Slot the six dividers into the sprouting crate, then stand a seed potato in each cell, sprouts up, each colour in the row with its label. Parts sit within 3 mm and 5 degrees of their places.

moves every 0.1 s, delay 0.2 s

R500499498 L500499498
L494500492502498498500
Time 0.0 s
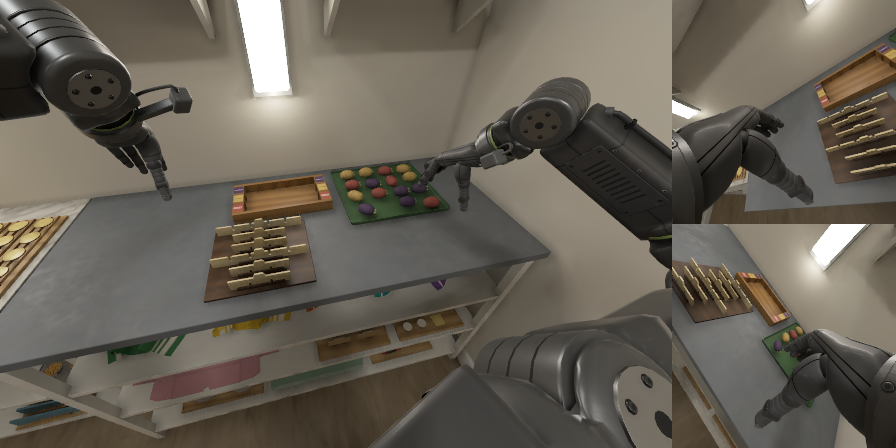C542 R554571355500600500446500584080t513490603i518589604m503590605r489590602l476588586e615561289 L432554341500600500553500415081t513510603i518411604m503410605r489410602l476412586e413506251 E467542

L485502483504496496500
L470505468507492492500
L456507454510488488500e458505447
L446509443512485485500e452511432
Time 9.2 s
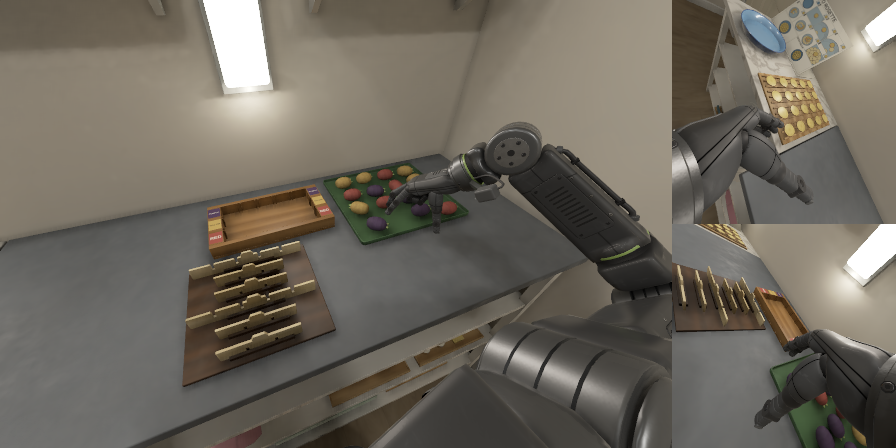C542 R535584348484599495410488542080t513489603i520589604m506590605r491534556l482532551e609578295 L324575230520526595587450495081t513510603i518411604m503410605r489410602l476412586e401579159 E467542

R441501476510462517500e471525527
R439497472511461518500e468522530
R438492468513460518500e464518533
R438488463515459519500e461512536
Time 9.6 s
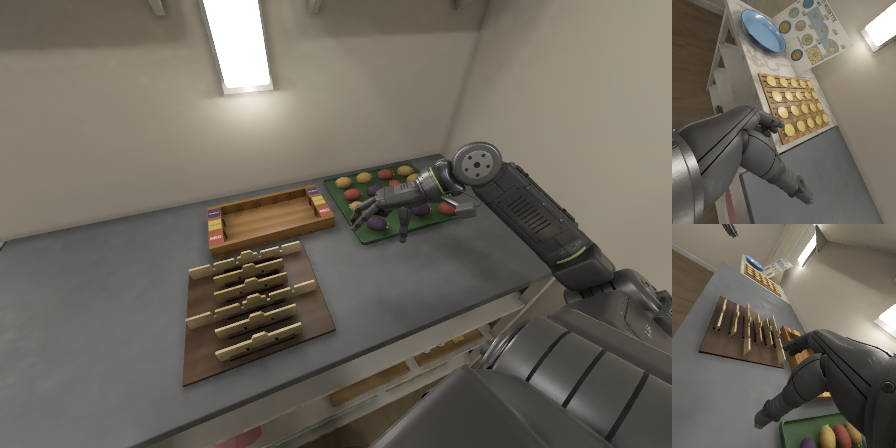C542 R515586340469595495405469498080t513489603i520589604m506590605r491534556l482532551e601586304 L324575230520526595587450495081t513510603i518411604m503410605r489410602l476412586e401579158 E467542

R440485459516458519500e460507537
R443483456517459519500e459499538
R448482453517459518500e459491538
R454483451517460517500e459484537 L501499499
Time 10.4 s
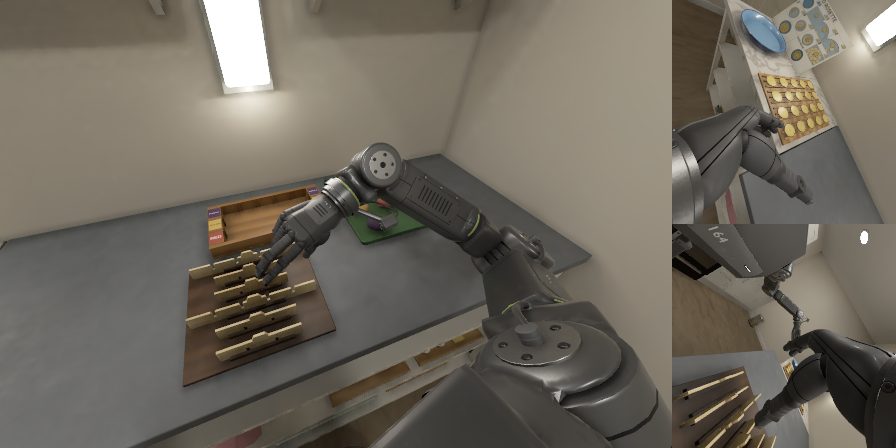C542 R478576311443581487465462415080t513489603i520589604m506590605r491534556l482532551e574582329 L324575230520526595587450495081t513510603i518411604m503410605r489410602l476412586e401579158 E467542

R486500463515471508500e472459521
R491503469514474506500e475458517
R495505475513477504500e481457514
R499507480512480503500e484456510
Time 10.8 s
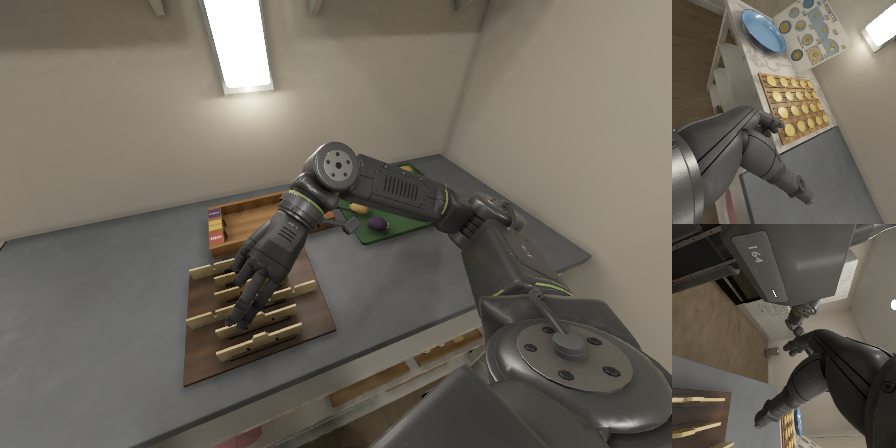C542 R472576298441579481501477403080t513489603i520589604m506590605r491534556l482532551e564569337 L324575230520525595587450495081t513510603i518411604m503410605r489410602l476412586e401579158 E467542

R501508486511483502500e486459506 Le499502501
R503508490509485501500e489463504 Le499501502
R504507494508488500500e492467502
R504507497507490500500e492469500
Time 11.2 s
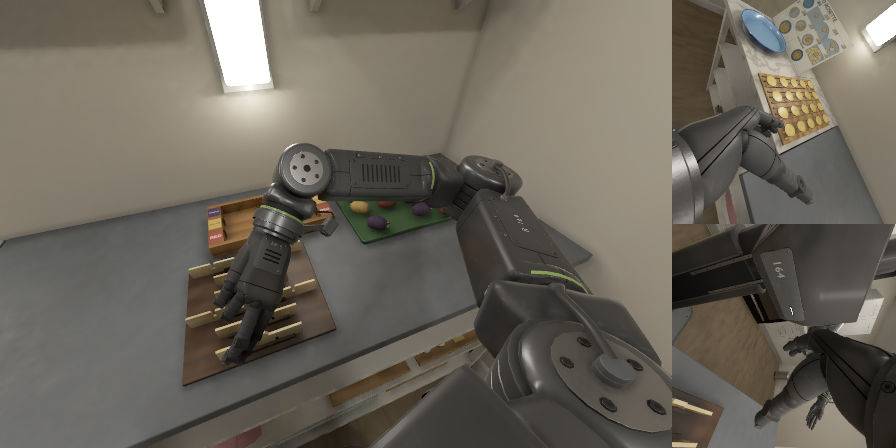C542 R471578292443580479522490403080t513489603i520589604m505590605r491534556l482532551e559555340 L324574230520525595587450495081t513510603i518411604m503410605r489410602l476412586e401579159 E467542

R504506498507492500500e496474500
R504505500506494500500e496479499
R504503500504496500500e498485499
Re499491499
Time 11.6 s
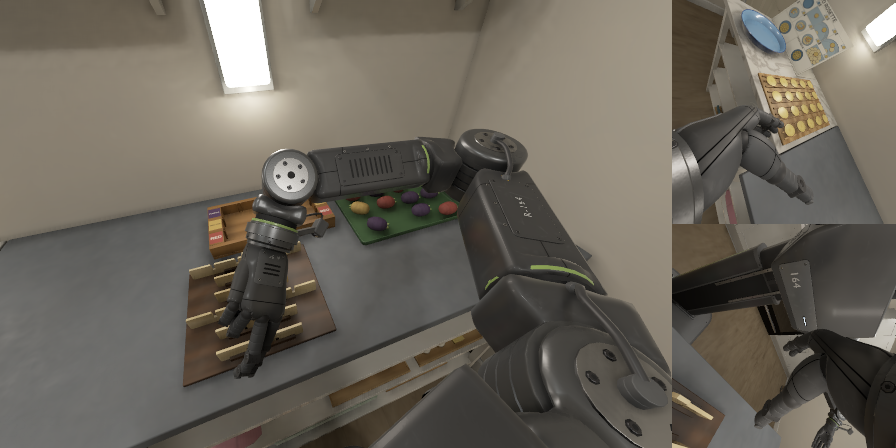C542 R472581292445581479532497405080t513489603i520589604m506590605r491534556l482532551e558546340 L324575230520525595587450495081t513510603i518411604m503410605r489410602l476412586e401580159 E467542

R503501500501499500500
hold
hold
hold
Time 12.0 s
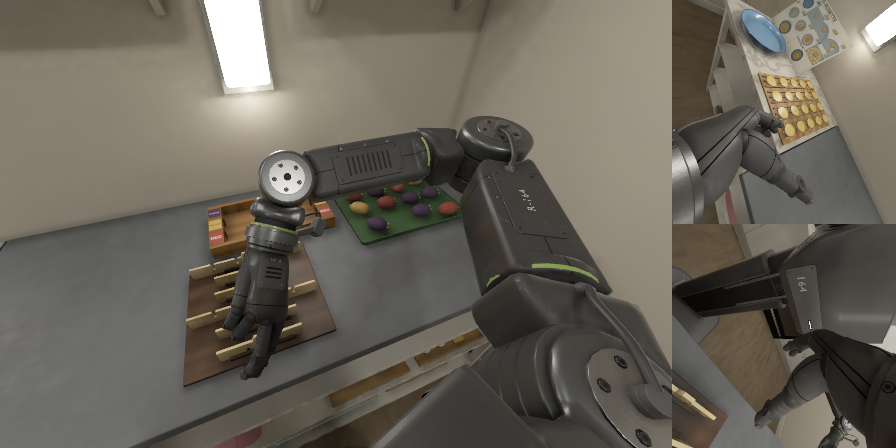C542 R473582292446582480534500406080t513489603i520589604m505590605r491534556l482532551e557544339 L324575230520525595587450495081t513510603i518411604m503410605r489410602l476412586e401580159 E467542

hold
hold
R502499499
hold
R503499500
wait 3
R497503510t500501500i500497501m500499500
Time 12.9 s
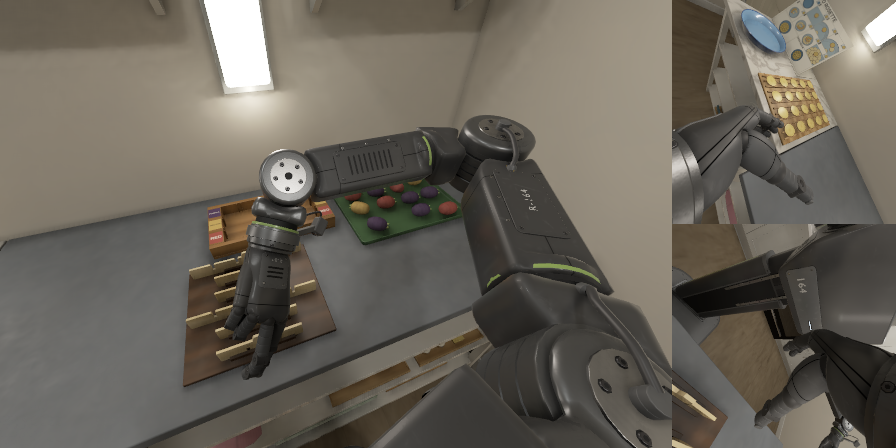C542 R473581292446582480534500406080t513489603i520589604m505590605r491534556l482532551e558544339 L324575230520525595587450495081t513510603i518411604m503410605r489410602l476412586e401580159 E467542

R492506522t500506501i500491501m500493500
R486511539t500512501i500486501m500488500e489505502
R481514553t500515501i500488500m500488500
R477517563501500500500t500513500i500489500m500488500
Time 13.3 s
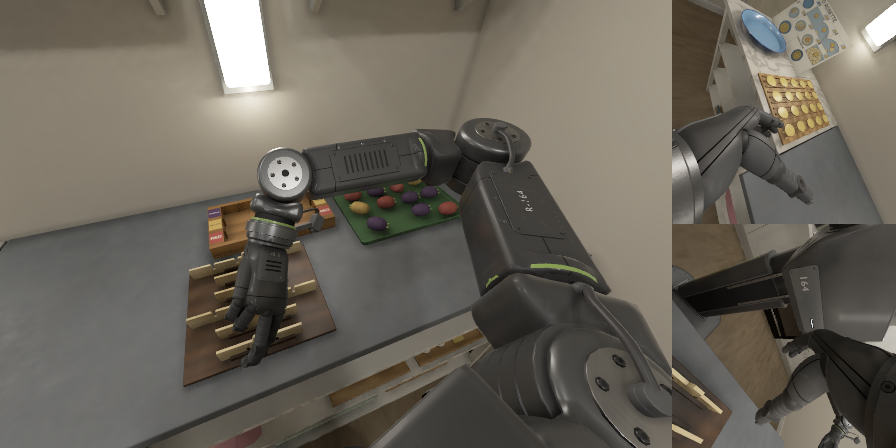C542 R470584300446582480535499406068t513498604i520577606m505580605r491534556l482532551e556545340 L324575230520525595587450495081t513510603i518411604m503410605r489410602l476412586e401580159 E467542

R476520565t500512500i500489500m500488500e473512504
R480532554t500513500i500489500m500488500e475514503
R486543539t500513500i500489500m500488500
R494546521t500510500i500494500m500489500
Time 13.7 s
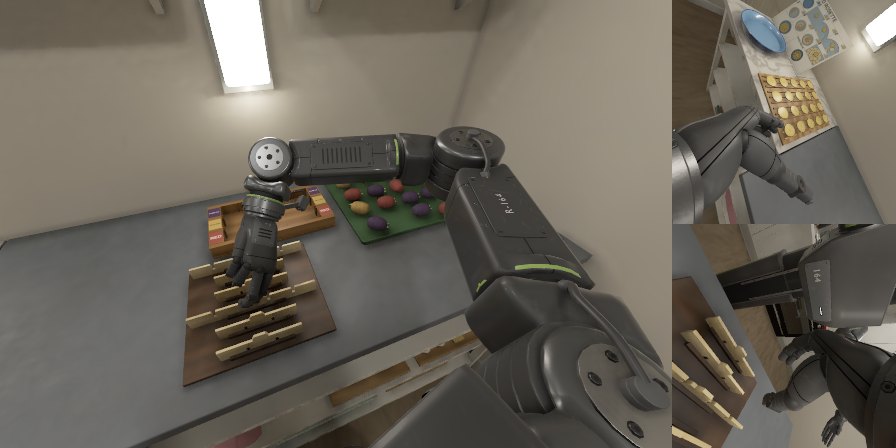C542 R463590319446582479535499406041t513512605i520565606m505567605r491534556l482532551e549549341 L324575230520526595587450495081t513510603i518411604m503410605r489410602l476412586e401580159 E467542

R499539510t500503500i500494500m500495500
R501525503t500503500m500496500
R501512500t500507498i500494499m500496499r500500499l500501499
Rt500502500i500499500m500498500r501500500
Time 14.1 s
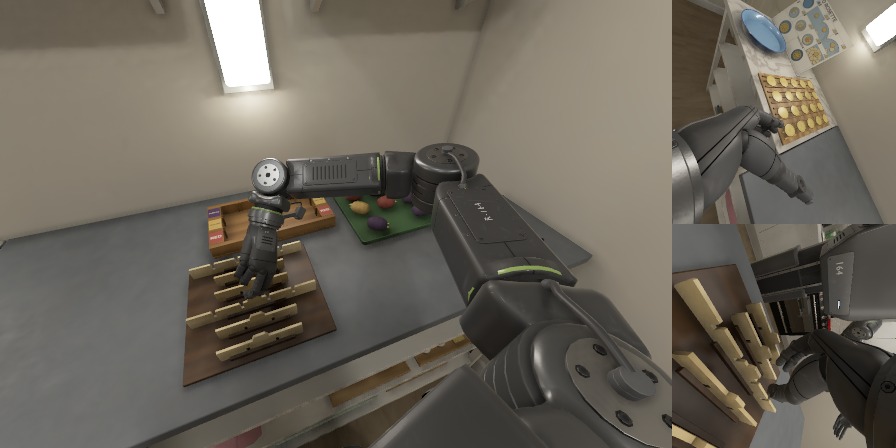C542 R461604324446582480535500406023t513521605i520556606m505557605r491534556l482532550e546556341 L324575230520525595587450495081t513510603i518411604m503410605r489410602l476412586e401580159 E467542

Rr501500500
Rr500500501
Rr499500500
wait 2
R502509500
R502517500
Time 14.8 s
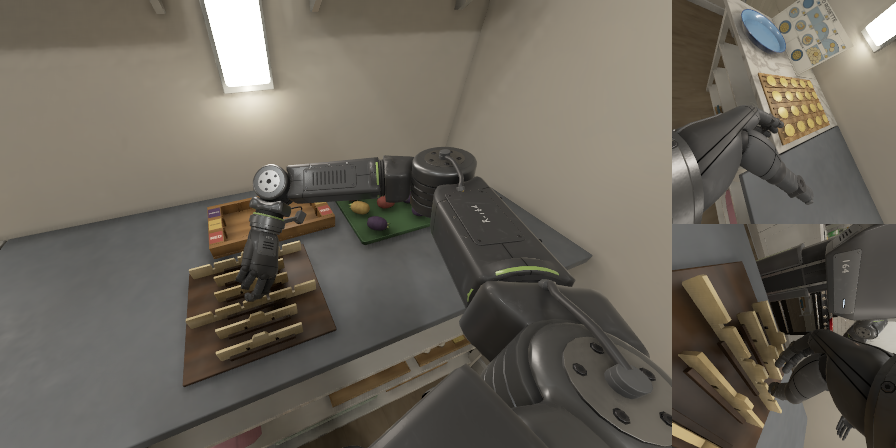C542 R461605324446582480534500406020t513523605i520556606m505556605r491534556l482533550e545556341 L324575230520525595587450495081t513510603i518411604m503410605r489410602l476412586e401580159 E467542

R502522499e496507500
R502520500 Le500497499
R502513500
hold
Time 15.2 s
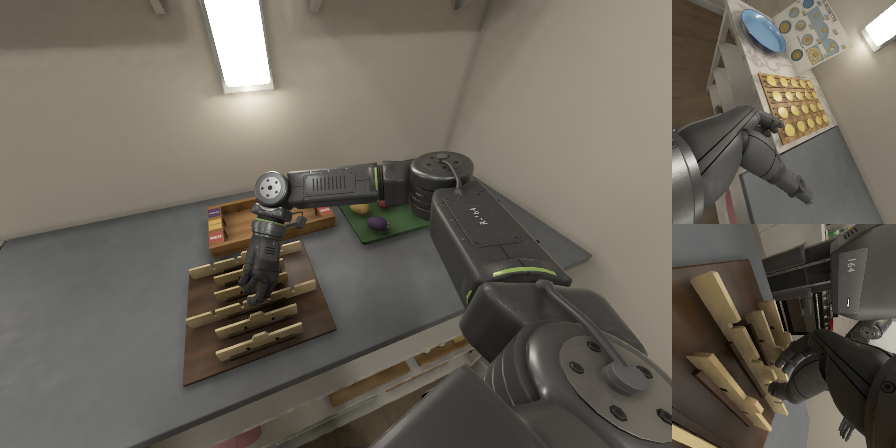C542 R461610324446582480535500406020t513523605i520556606m505556605r491534556l482533550e545558341 L324575230520525595587450495081t513510603i518411604m503410605r489410602l476412586e401579159 E467542

hold
hold
hold
Rt500506500i500494500m500495500
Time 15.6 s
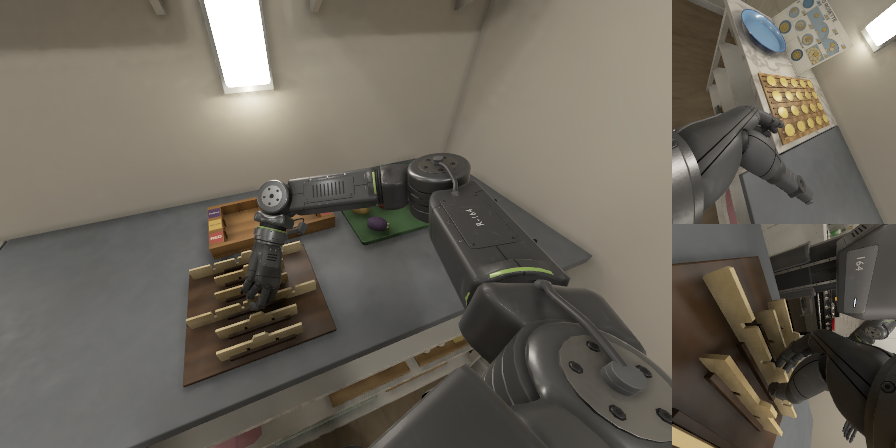C542 R461613324446582480534500406020t513523605i520556606m505556605r491534556l482533550e545559341 L324575230520525595587450495081t513510603i518411604m503410605r489410602l476412586e401579158 E467542

hold
Rt500506500i500494500m500494500
Rt500505500i500494500m500494500
Rt500505500i500494500m500494500
Rt500505500i500493500m500494500
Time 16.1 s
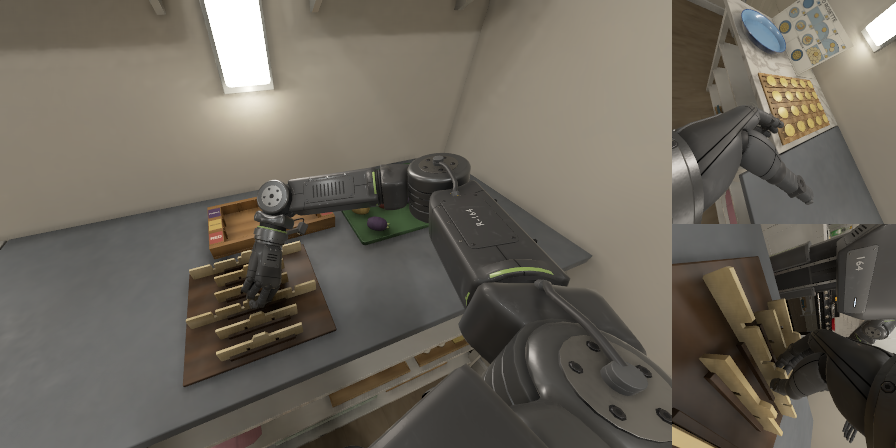C542 R461613324446582480534500406007t513529605i520549606m505549606r491534556l482533550e545559341 L324575230520525595587450495081t513510603i518411604m503410605r489410602l476412586e401579158 E467542

Ri500497499
Rt500506497i499496498m500498498
Rt501511495i498495497m499497497r500500498l500500498
Rt501514494i498493497m499496496l501500498
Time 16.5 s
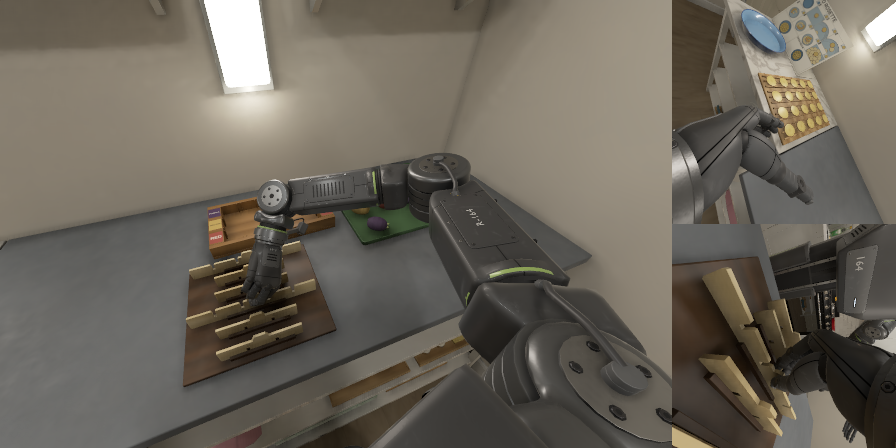C542 R461613324446582481534500406002t513531605i520545606m506545605r491534555l482533550e545559341 L324575230520525595587450495081t513510603i518411604m503410605r489410602l476412586e401579158 E467542

R501496500t501513496m499495498r500500497
R501488499t501512496m500495498l501500498
R501475500r500500498
R501460500500501500500r500500498l500500498
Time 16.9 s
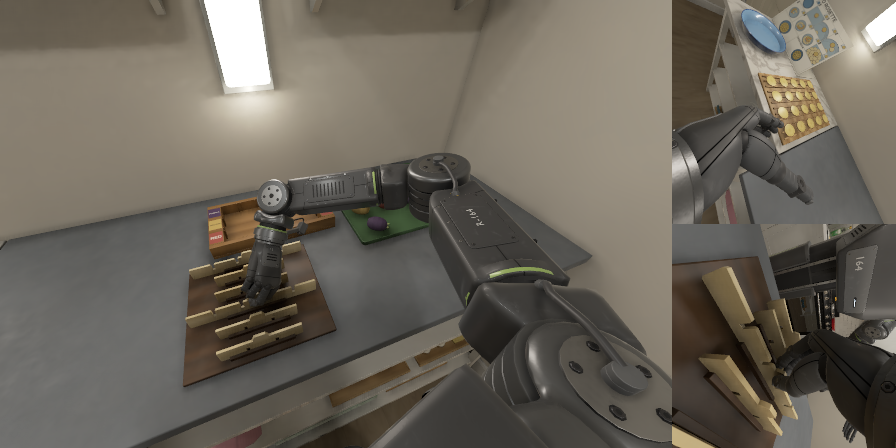C542 R461612324446582480534500406001t513532604i520546606m505546605r491534553l482533547e545558341 L324575230520525595587450495081t513510603i518411604m503410605r489410602l476412586e401579158 E467542

R501453506500509500500
R501456514500523500500r500500498l500500498e525478498
R501467522501536501500
R500479527501544501500r500501498l500501498
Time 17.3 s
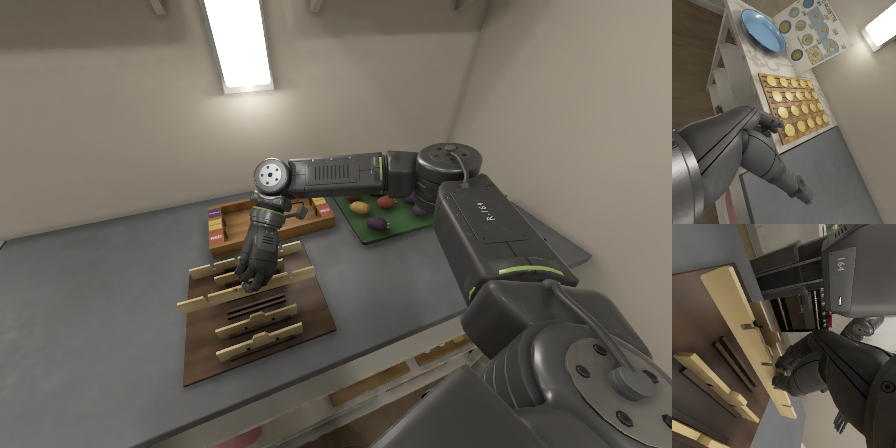C542 R461598327445582486525501403001t512532604i520545605m506546605r492534551l482533545e549552341 L324575230520525595587450495081t513510603i518411604m503410605r489410602l476412586e402579158 E467542

R499488529501546501500
R498493530501547501500e530484493
R498495530501547501500t502511496r500501498l500501499e522479493
R498496530502547502500e514473493
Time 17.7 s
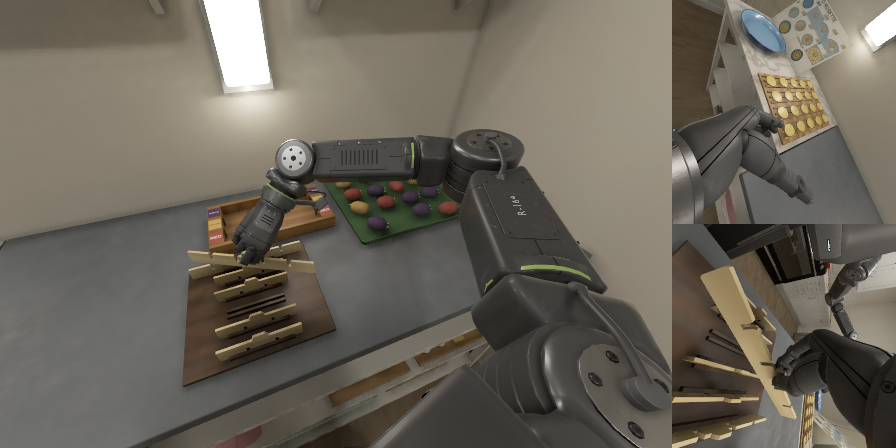C542 R460592337446582517473502404000t512532604i520545605m506546605r492534549l482534543e560547339 L324575230520525595587450495081t513510603i518411604m503410605r489410602l476412586e401579158 E467542

R497496529502547502500e504466493
R497496529502546502500e495461493
R497496528502545501500e489468495
R497496529502545501500e486487500
